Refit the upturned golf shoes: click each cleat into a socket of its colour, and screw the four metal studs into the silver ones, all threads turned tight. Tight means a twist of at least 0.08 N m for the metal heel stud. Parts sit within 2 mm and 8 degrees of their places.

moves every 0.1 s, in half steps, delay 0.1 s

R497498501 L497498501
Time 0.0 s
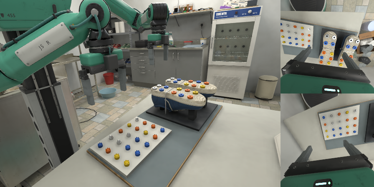C523 R472542357499600500566500575110e387521341 L520535438501600500566500575110e498483528

B499502495
B495508482
B491516465
R496498502 B487523450
B484528440
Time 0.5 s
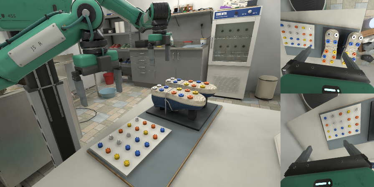C523 R468542355499600500570500572110e383521344 L521535434501600500570500572110e503483526

B483530435
B483531433
B485529438
B487524447
B490517462
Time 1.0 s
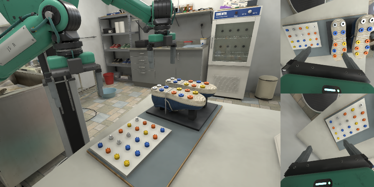C523 R451542354499600500585501552110e367521362 L522535416500600499585500552110e525483510

B494509479
hold
hold
hold
hold
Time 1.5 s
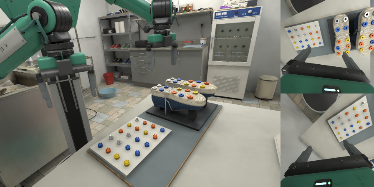C523 R447542353499600501588500547110e362522368 L521535412500600499588500547110e532484504

hold
hold
hold
hold
hold
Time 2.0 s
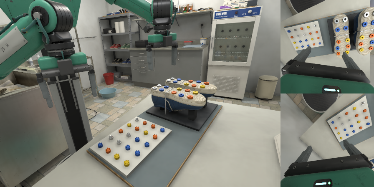C523 R447542354499600500588501547110e362521368 L521535412500600499588500547110e532483504

R498498499
R499490495497502493500e492496490
R499478486492506483500e474494477
R500466477486512473500e457488462
R500450477485514463500e442482453
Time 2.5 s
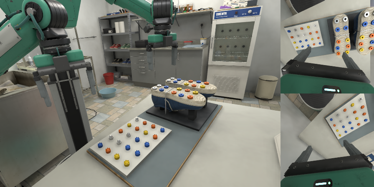C523 R447539351507600496590495544110e360521366 L521535412500600499588500547110e532483504

R498434480488512455500e428476444
R495424492493510451500e419468441
R497500498500500500500
hold
hold
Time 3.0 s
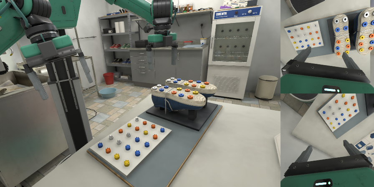C523 R448532349524596489590482540110e351518359 L521535412500600499588500547110e532483504

hold
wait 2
Re510510518
Re520524540
Re525530555
Re522524549
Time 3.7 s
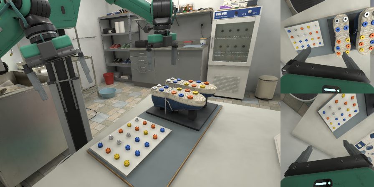C523 R448532348524596490590482540110e352521363 L521535412500600499588500547110e532483504

hold
hold
hold
hold
hold
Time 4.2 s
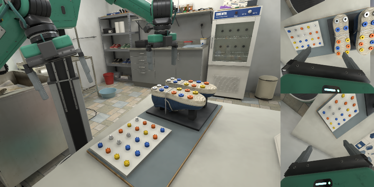C523 R448532349524596490590482540110e355524370 L521535412500600499588500547110e532483504

R499484502502504492500
R502470501503508483500
R502458501505510477500
R502452501504510474500
R502454501504510474500
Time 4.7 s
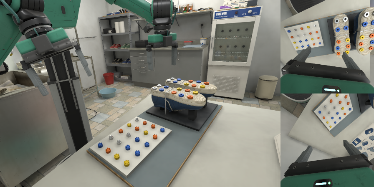C523 R449527349534594490589472535110e354525372 L521535412500600499588500547110e532483504

R501464503505508480500
R499478502502504489500
hold
hold
R497500501
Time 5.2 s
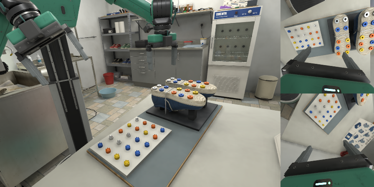C523 R450519349546588490586458529110e353527374 L521535412500600499588500547110e532483504

hold
hold
hold
R495498501
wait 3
L494510499500496500460
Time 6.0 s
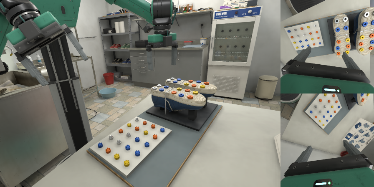C523 R449519349546588490586459529110e353527374 L521535412500600499588500547110e532483504

L490526494500492500460
L484552488500488500460
L478574482500484500460
L476592478500484500475
L474598477498484499500
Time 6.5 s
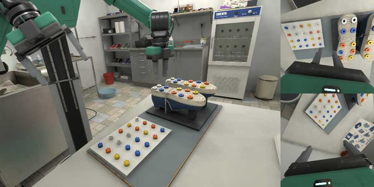C523 R449520349546588490586459529110e353527374 L518549409500600500583500556032e528491502

L472604476498484499500
L473604474498484499500
L472604476500484500500
L474600477501484498500
L476592478499484497500
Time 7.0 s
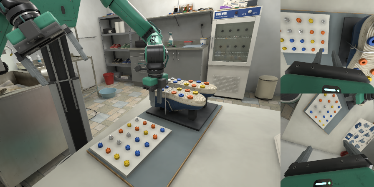C523 R449519349546588490586459529110e353527374 L511578403500600500573500568032e517507495

L478582479498486499500
L483560485498488499500
L489536491498490499500
L495514497498494499500
hold
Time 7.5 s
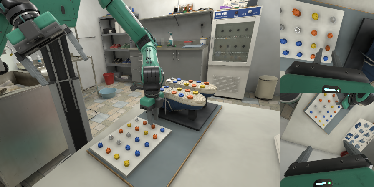C523 R449519349546588490586459529110e353527374 L507594399501600499566500575032e508516488

hold
hold
L497498501
L495496501
hold
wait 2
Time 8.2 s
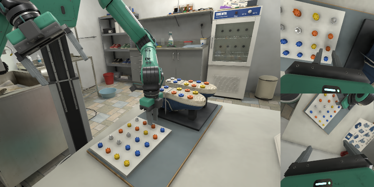C523 R449520349546588490586459529110e353527374 L507595398501600499565500576032e507516489

L498514503
L499530506
L498532503501500498500
L499522502
L498510499500500500500
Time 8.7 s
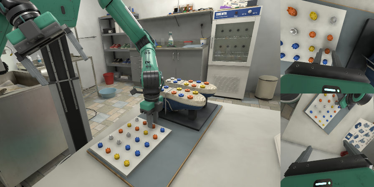C523 R449519349546588490586459529110e353527374 L507600399501600499565500576032e506518488

hold
hold
hold
L497496501500500500468
hold
L499498502
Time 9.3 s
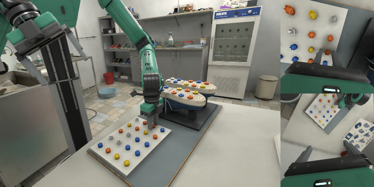C523 R449519349546588490586459529110e353527374 L507601399501600500565500576022e505518487

hold
L497492501
L497480501
L502460501
L508436502
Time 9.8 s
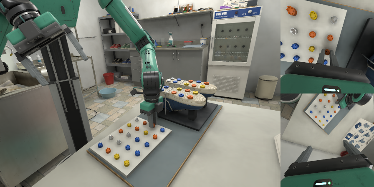C523 R449520349546588490586459529110e353527374 L507599399501600500565500576017e506518488

L520418505
L534408509
L548406510
L552406511
L556408511
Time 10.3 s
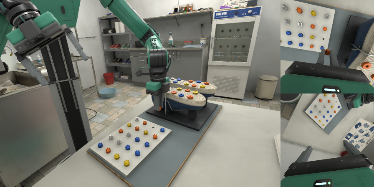C523 R450519349546588490586459529110e353527374 L516576401501600499565500576017e514510492

L560416513e543452510
L573426514
L586446517
L590468518
L588484517
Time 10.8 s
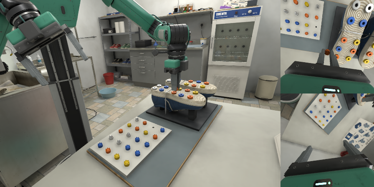C523 R449519349546588490586459529110e353527374 L536558404501600500565500576017e524498496

L570496512
L546498509
L523498505498500499500
hold
hold
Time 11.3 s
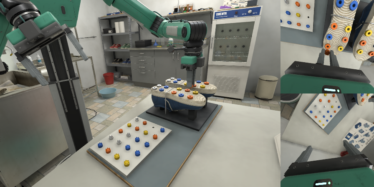C523 R449519349546588490586459529110e353527374 L551557407501600499565500576017e528493497

hold
hold
L499518502
L498538503503500499500
L496542502
L497534501
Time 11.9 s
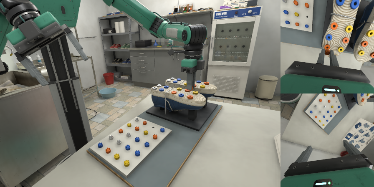C523 R449520349546588490586459529110e353527374 L551561407501600500565500576017e527495496

L497526501
L497522501
L497524501
L497528501
L497528501
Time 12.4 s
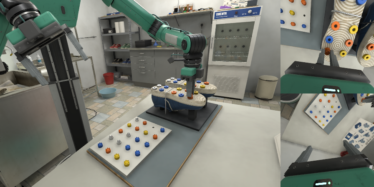C523 R449519349546588490586459529110e353527374 L551568407501600501565499576017e525498495

R501500498
L497528501
hold
L497522501499500502500
L497508501
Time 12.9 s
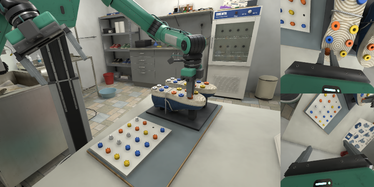C523 R449519349546588490586458529110e353526374 L551569407501600500565499576017e525498494

L497496501
L497492501
hold
hold
hold
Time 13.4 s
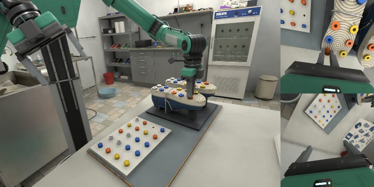C523 R450519349546588490586459529110e353527374 L551569407501600500565499576017e525498495

L497492501500500500515
hold
hold
hold
L497496501
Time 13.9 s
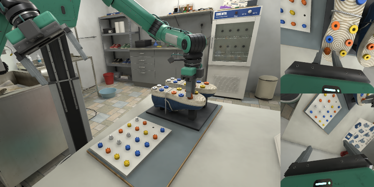C523 R449519349546588490586459529110e353527374 L551568407501600500565499576032e525497495

L497486501
L493472500
L475462494
L455460486
L427480477
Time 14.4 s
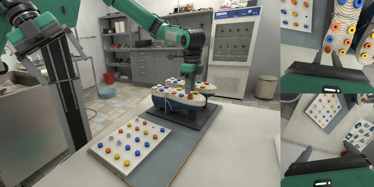C523 R449519349546588490586459529110e353527374 L549563406501600500565500576032e526496496

L405506468
L399536466
L409556468
L412570472
L416574472
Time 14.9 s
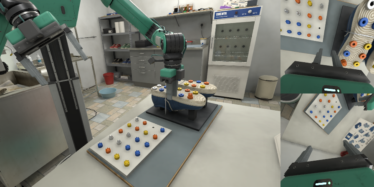C523 R449519349546588490586459529110e353527374 L529566399501600500565500576032e520505490

L418576473
L420572474
L426568476
L432562477
L451542484
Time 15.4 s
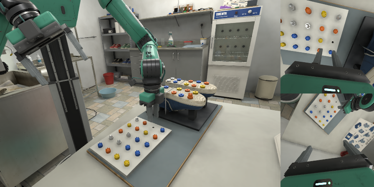C523 R449519349546588490586459529110e353527374 L505588391500600500565500576032e507517482

L469524490
L483510497
hold
hold
hold
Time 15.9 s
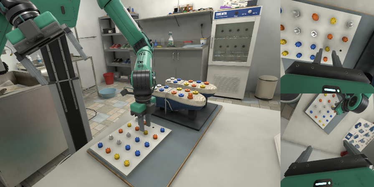C523 R449519349546588490586459529110e353527374 L498595388500600500565500576032e502521479

L500514500
L500530500
L497532501
L497522501
L497510501
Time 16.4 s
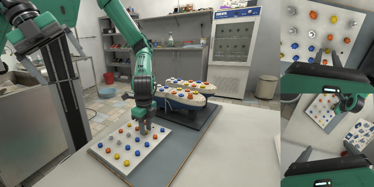C523 R449519349546588490586459529110e353527374 L498600388500600500565500576032e501522478

L499500502499500497500
L499498502
hold
L497498501500500500468
hold
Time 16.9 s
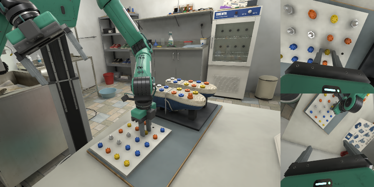C523 R449519349546588490586459529110e353527374 L498601388501600500565500576028e500522478

hold
hold
L499496502
L499486502
L499474502
L505450503e522486506
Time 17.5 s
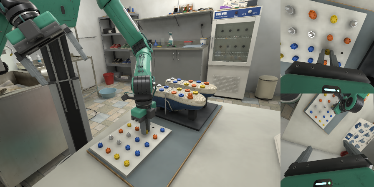C523 R449519349546588490586459529110e353527374 L498600389501600500565500576017e501522478

L514430508e532478513
L533420518
L549420528
L560420532
L563424534502500501500
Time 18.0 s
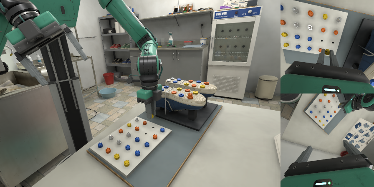C523 R449519349546588490586459529110e353527374 L507581393501600499565500576017e509516484

L566424534
L566426534
L570430536
L573440538
L583458541
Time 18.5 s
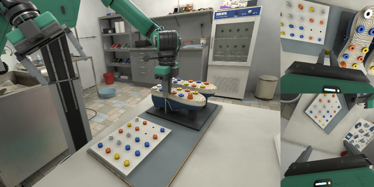C523 R449519349546588490586459529110e353527374 L526562402501600500565499576017e520503493

L588476544
L589488545
L591494546
L584498542
L571498537
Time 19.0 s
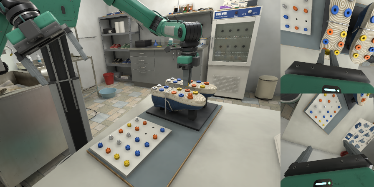C523 R449519349546588490586459529110e353527374 L550557414501600500565499576017e527492502

L550496526
L527496517
L511498509
hold
hold
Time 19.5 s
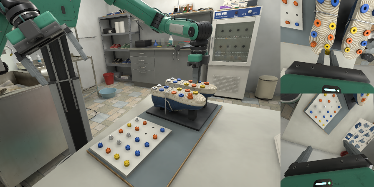C523 R449519349546588490586459529110e353527374 L560557419501600501565499576017e529487505

hold
L498516499
L498534499
L498540499
L497534501
L496526500
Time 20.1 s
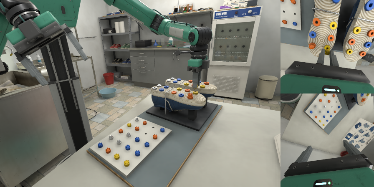C523 R449519349546588490586459529110e353527374 L561562418501600501565499576017e528490503

L497520501
L499524502
L497532501
L497526501
L497526501499500502500
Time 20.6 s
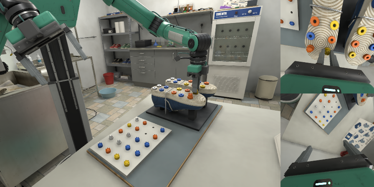C523 R449519349546588490586458529110e353526374 L561569418502600500565499576017e526493502

hold
hold
L497510501
L497496501
L497494501
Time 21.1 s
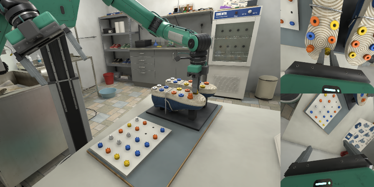C523 R449519349546588490586458529110e353527374 L561569418501600500565499576017e526493502

hold
hold
hold
L496494500500500500515
hold
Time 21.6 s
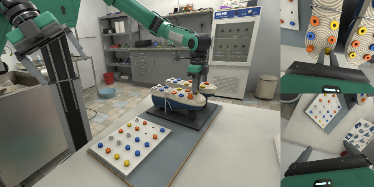C523 R449519349546588490586459529110e353527374 L561569418501600500565499576017e526493502

hold
hold
L499496502
L499486502
L496474500
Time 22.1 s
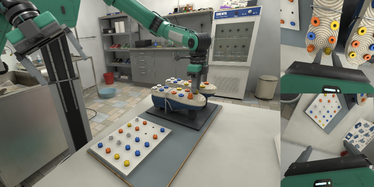C523 R449519349546588490586459529110e353527374 L560568418501600500565499576032e526493502

L484464495
L469458486
L445470471
L424486456
L412498448
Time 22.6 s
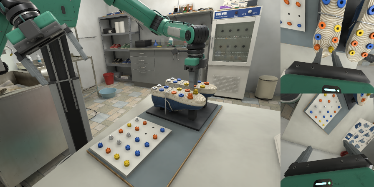C523 R449519349546588490586459529110e353527374 L556561416501600500565499576032e527491503

L413504447
L416522449
L424544456
L438564464
L446580469
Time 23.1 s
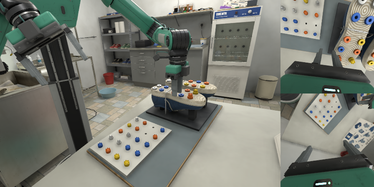C523 R449519349546588490586459529110e353527374 L533565401501600500565500576032e522502493

L451586472
L453586474
L458576477
L465566481
L475546487
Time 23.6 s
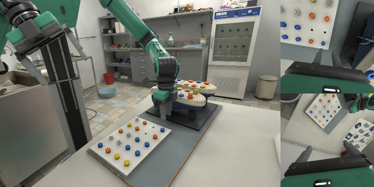C523 R449519349546588490586459529110e353527374 L520588393500600500565500576032e511514483

L484526492
L490510496e500502488
hold
L500496500
hold
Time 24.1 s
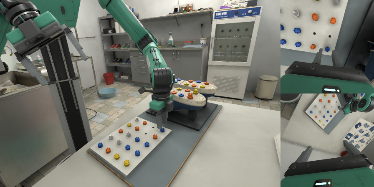C523 R449519349546588490586459529110e353527374 L516595391501600500565500576032e509516480

L497500501
L497514501
L497528501
L499530502
L499520502
L497510501
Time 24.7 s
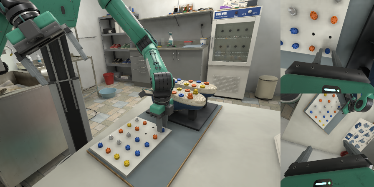C523 R449519349546588490586459529110e353527374 L517600391500600500565500576032e507517479

hold
hold
hold
L499498502500500500468
hold
hold
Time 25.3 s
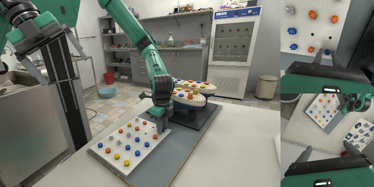C523 R449519349546588490586459529110e353527374 L516601391500600500565500576032e507518479

hold
L497490501
L497478501
L501456503
L505430508
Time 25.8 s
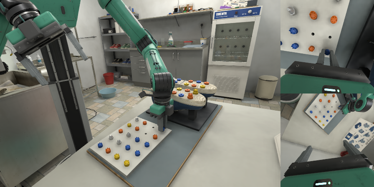C523 R449519349546588490586459529110e353527374 L517599391500600500565500576017e507517479

L514408516
L523400524
L532398531
L535398535
L540402541
